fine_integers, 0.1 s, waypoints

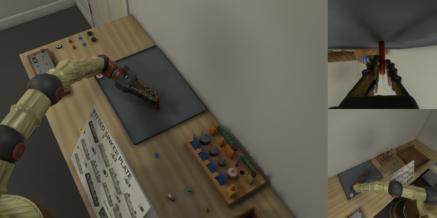R 632 501 66, 71 -65 -27, 68 74 0, 15. Base. Camera 491 -356 1196, 12 57 -81, 98 -22 -1
63228,50106,6582,6789,17485,-5173,1484,0,0,0

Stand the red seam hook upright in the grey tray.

63224,50109,6523,6783,17505,-5160,3100,36,-76,-4
